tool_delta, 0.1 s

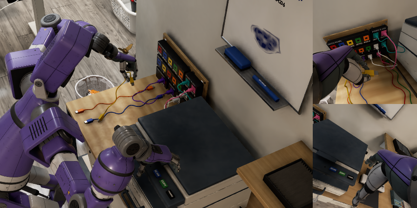R 54 1216 917, 0 100 0, 92 0 38, 96, tips 15 -12 123, 21 106 124, 4 106 125, -13 107 122. L -52 1411 1561, 19 94 -30, -84 0 -54, 2, tips 16 -35 124, 22 -59 126, 6 -45 62, -10 -43 56. Base. Camera 1675, 3 71 70, 100 -4 0

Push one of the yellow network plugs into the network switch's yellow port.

L478467510511493470498t506471486i500531483m500500500r500501500
